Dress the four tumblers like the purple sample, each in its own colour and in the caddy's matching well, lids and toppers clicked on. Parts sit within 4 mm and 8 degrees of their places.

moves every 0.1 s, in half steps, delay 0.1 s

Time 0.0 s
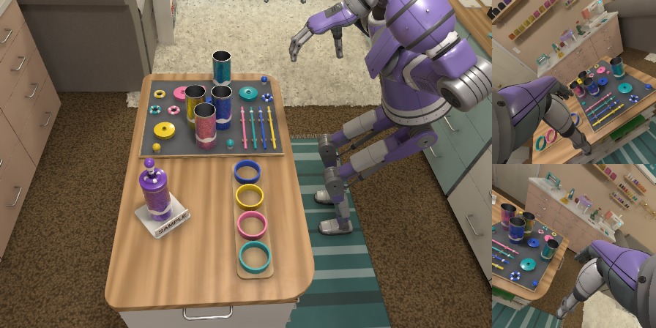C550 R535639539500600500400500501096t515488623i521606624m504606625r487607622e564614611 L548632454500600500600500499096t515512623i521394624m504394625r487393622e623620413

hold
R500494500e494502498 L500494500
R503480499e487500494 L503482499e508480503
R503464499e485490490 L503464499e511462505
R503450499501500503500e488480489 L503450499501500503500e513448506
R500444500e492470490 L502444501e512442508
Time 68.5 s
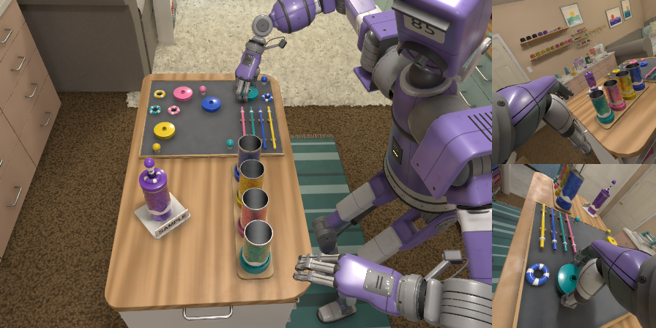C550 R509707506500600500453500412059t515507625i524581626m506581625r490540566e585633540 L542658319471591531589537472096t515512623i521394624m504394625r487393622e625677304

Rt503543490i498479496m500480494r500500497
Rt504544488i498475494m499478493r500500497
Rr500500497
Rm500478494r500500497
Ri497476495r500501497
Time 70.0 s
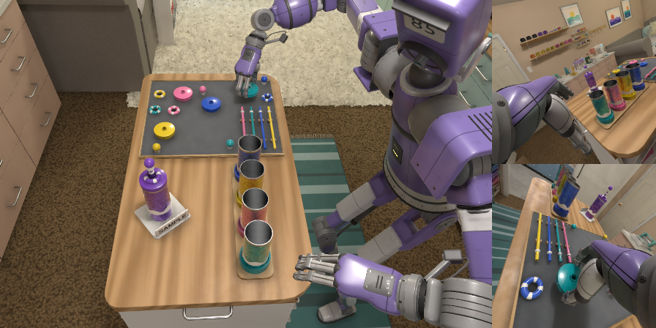C550 R508696498500600500452500412056t515509625i524580625m506579625r490543556e585632540 L542658319471591531589537472096t515512623i521394624m504394625r487393622e625677304

R492442408500502500500
R492444405
R491446402498502499500
R492450401498504499500
R494456402
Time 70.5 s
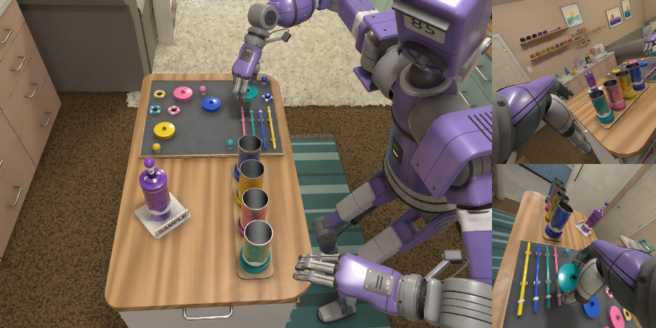C550 R506681473500600500451500413056t515509625i524580625m506579625r490543556e573632538 L542658319471591531589537472096t515512623i521394624m504394625r487393622e625677304

R495458400499504502500
R494460395
R496466396498502499500e414490464
R498470392498502499500
R498474395500504500500
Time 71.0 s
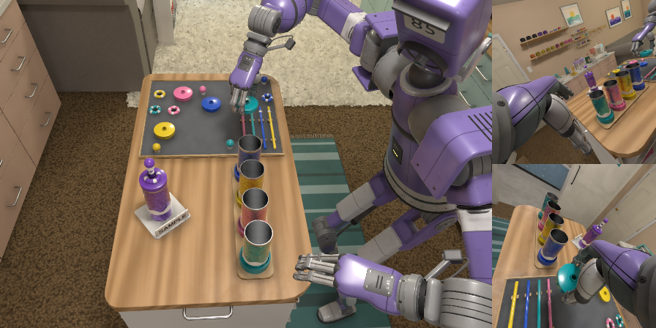C550 R505670443500600500448500414056t515509625i524580625m506579625r490543556e552631529 L542658319471591531589537472096t515512623i521394624m504394625r487393622e625677304

R499482391500504500500
R499484391
R500486389499504502500e419482419
R502488390e427480412
R504490390500504500500e433480406
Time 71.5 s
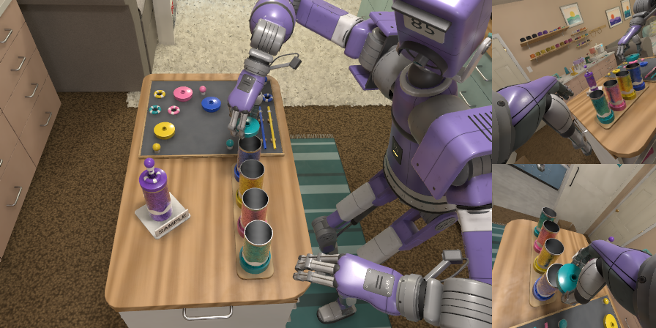C550 R505666417500600500446500416056t515509625i524580625m506579625r490543556e529627508 L542658319472591531589537472096t515512623i521394624m504394625r487393622e625677304

R506492391
R506492391497502501500
R507494389497502501500
R507496389499504502500
R509496390e476486389
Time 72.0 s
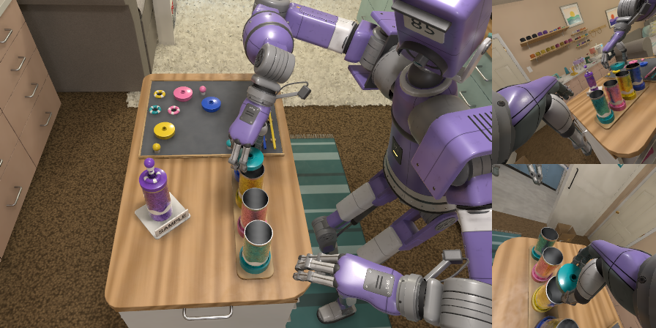C550 R507664385500600500443500418056t515509625i524580625m506579625r490543556e516624481 L542658319472591531589537472096t515512623i521394624m504394625r487393622e625677304

R510498389499502502500e484484391
R511500394500502500500e494486395
R510500399498504499500
R509500407
R509502429499502502500
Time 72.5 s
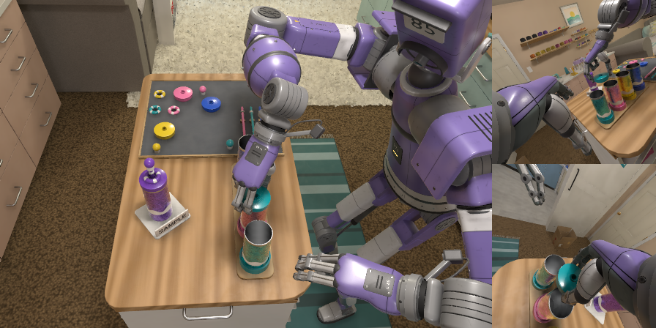C550 R509664360501600500441501419056t515509625i524580625m506579625r490543556e515621453 L542658319471591531589537472096t515512623i521394624m504394625r487393622e625677304

R507500454
R502500479
hold
hold
hold
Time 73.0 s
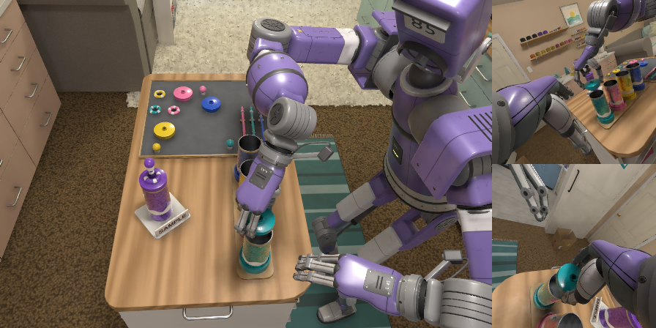C550 R510664352500600500441500419056t515509625i524580625m506579625r490543556e516622447 L542658319471591531589537472096t515512623i521394624m504394625r487393622e625677304

R500500500
hold
hold
R503518499
R504534498
R504542498
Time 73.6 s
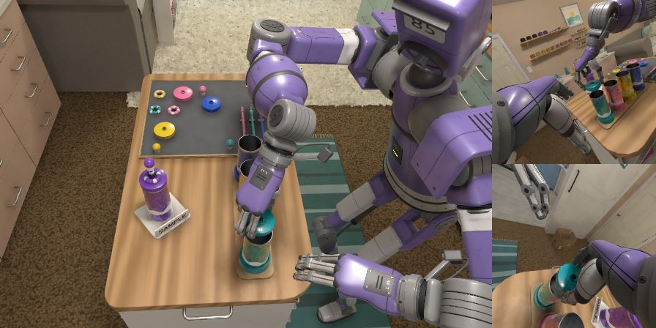C550 R511669351500600500441500419056t515509625i524580625m506579625r490543556e516624447 L542658319471591531589537472096t515512623i521394624m504394625r487393622e625677304

R503534499
R502528501e499510502
R502522501e499504502
R500512500
hold
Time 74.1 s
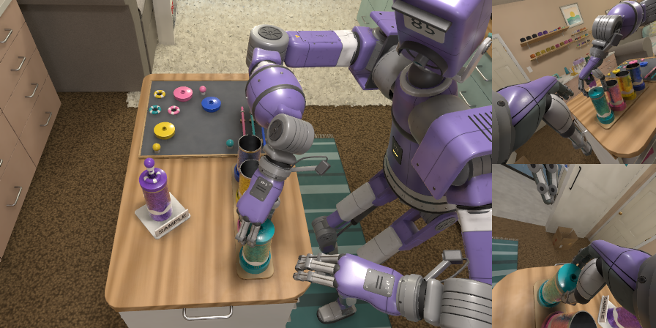C550 R511674351500600500441500419056t515509625i524580625m506579625r490543556e515626447 L542658319472591531589537472096t515512623i521394624m504394625r487393622e625677304

hold
hold
R500510500
R500518500
R500524500
R500528500
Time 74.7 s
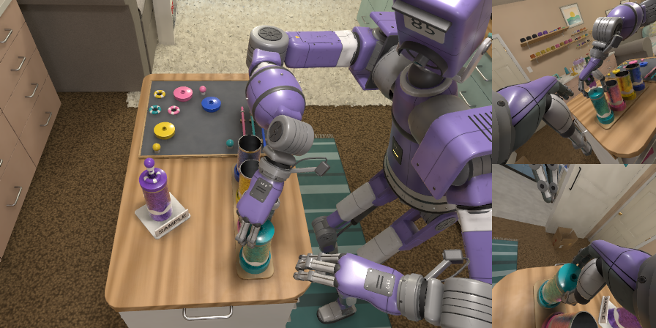C550 R511675351499600499441499419056t515509624i524580625m506579625r490543556e515627447 L542658319471591531588537472096t515512623i521394624m504394625r487393622e625677304

R500528500
R501526503
R501518503
R501508503
R501496503
R501488503
